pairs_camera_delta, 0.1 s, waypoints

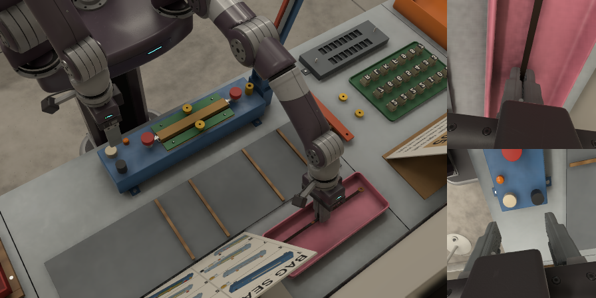R -255 -44 918, -5 51 86, 56 73 -40, 60. L 245 162 1032, 14 73 67, 55 51 -67, 6. Base. Camera 973, 5 -51 -86

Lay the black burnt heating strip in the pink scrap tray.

R: position x=+0 y=-1 z=+0 rotation rx=+0.0 ry=-0.3 rz=-0.4 | L: position x=+0 y=+1 z=+2 rotation rx=+0.7 ry=+0.0 rz=+0.1 grip=+1 | base forward=+0 left=+0 turn_left=+0.0
